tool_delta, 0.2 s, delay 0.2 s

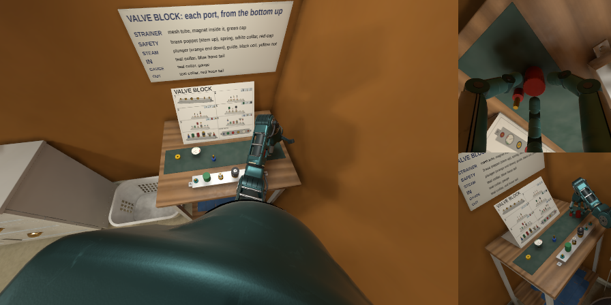R 202 672 461, 0 100 0, -86 0 -51, 42, tips 0 -30 152, 25 15 152, -25 15 152. Base. Head 20 57. Camera 725, 0 84 54, 100 0 0

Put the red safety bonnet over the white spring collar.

R500500505500500498486t500507500i493496500m507496500 B500500500
